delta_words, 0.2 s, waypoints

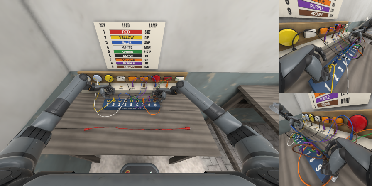R 121 568 431, -58 69 -43, -49 13 86, 11, tips 17 27 108, 26 65 109, 6 44 75, -13 40 67. L -211 549 447, 57 69 -44, -50 -13 -86, 10, tips 18 -28 108, 26 -65 109, 6 -44 75, -13 -41 67. Base. Head 0 49. Camera 631, 0 75 66, 100 0 0

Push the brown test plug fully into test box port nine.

R right 0 open 1t500500500i500501500m500500500r500500501 L down 2 near 1 tipaway 0 open 1t500500500i500500501m500500500r500500500 B500500500 E501500
